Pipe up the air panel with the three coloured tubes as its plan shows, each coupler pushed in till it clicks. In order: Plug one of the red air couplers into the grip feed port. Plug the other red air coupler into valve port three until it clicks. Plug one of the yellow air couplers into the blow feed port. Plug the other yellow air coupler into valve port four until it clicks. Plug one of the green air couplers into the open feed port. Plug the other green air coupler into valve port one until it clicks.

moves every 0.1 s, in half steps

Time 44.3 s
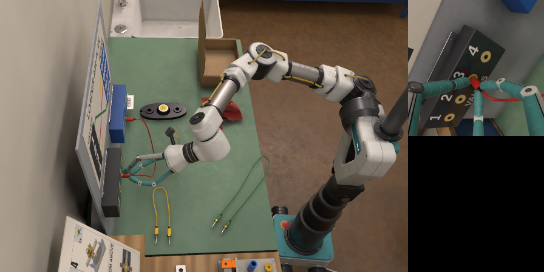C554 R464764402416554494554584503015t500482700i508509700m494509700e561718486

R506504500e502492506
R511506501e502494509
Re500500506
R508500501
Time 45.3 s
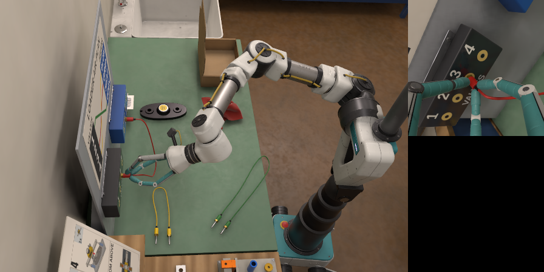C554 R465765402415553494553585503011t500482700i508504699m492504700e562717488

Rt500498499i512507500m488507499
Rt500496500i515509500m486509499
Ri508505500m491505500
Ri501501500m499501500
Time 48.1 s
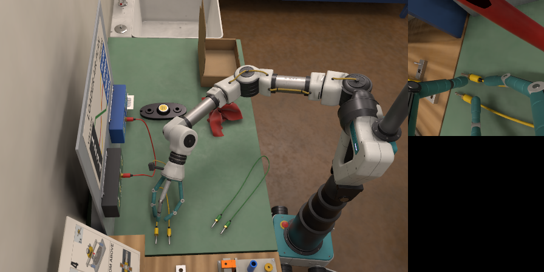C554 R486818391476566429522575563030t500479700i518511699m481511700e563765509

hold
hold
hold
hold
R497502484501496502500t500502499i499499500m502499499
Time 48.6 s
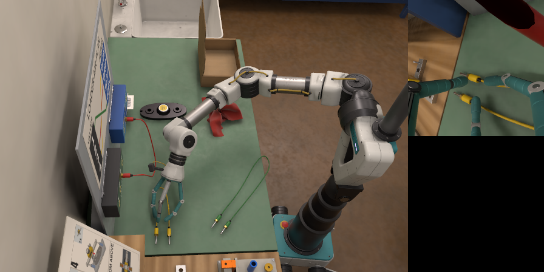C554 R486819391476566429521575563030t500479700i518511699m481511700e564766508

R491504471501492502500t500507498i493496498m508495497
R485510455501488502500t500502500i499499500m502499500
R485514449500488500500t500503499i496498499m504498499
R487518455500490500500t500497501i502501501m497502501
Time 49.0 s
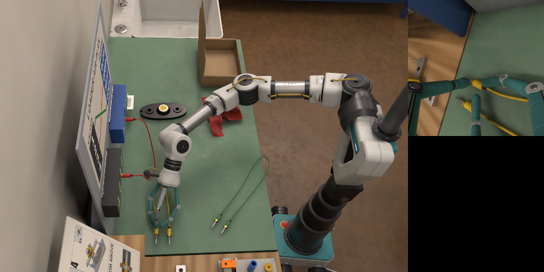C554 R484821385480566428517575564020t500483698i515508698m486508698e562768501

R492524467m498501501
R497526479
R501524486
hold
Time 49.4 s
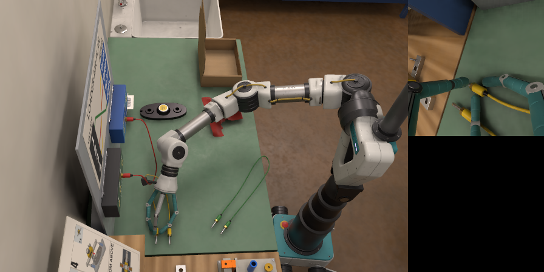C554 R483825381482566427516575564024t500481699i516508699m484508699e562771495

R503508495
Ri501502501
Ri501503501m499503501
Rm499504501
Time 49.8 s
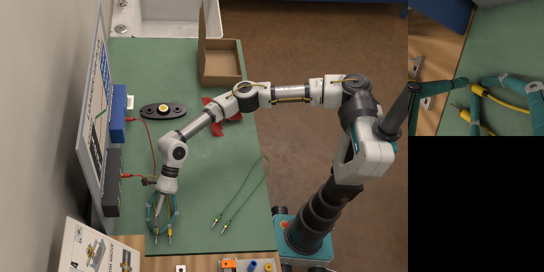C554 R483825381481566427516575564023t500481699i516507699m484507699e562771494

Ri501504501m498505501
hold
Ri501505502m498506501
Ri502505502
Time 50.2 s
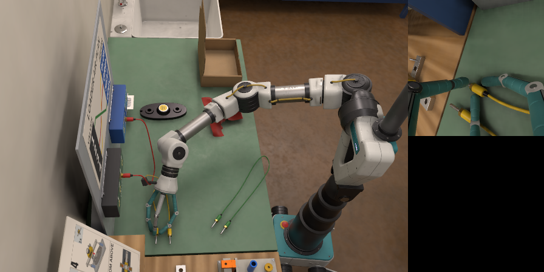C554 R483825381481566427516575564023t500481699i516508699m484507699e562771494

Ri502506502m498506501
Rm498506502
Rm497507502
Ri486493497m513494498
hold
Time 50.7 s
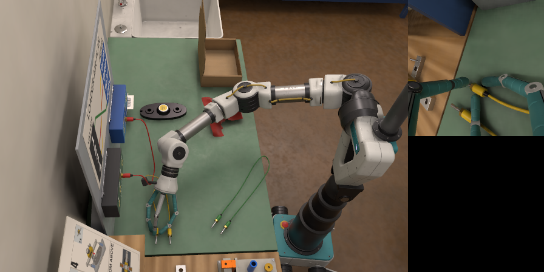C554 R483825381481566427516575564021t500481699i514507699m486507699e562771494

Ri489495497m511495498
Ri491501498m508503499
hold
Rm507504499
